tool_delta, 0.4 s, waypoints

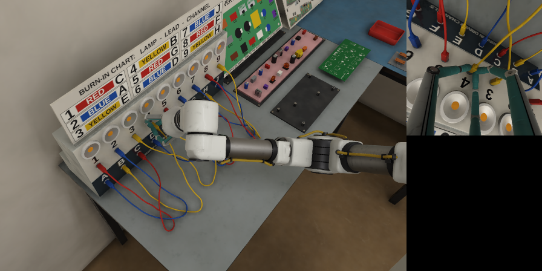R -143 801 599, -49 74 46, -68 0 -73, 7, tips 0 -13 199, 3 7 197, -6 7 198. Base. Camera 957, 1 82 58, 100 -1 0

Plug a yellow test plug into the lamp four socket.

R491502508499487501527t500531487i474479484m529479483 B500500500
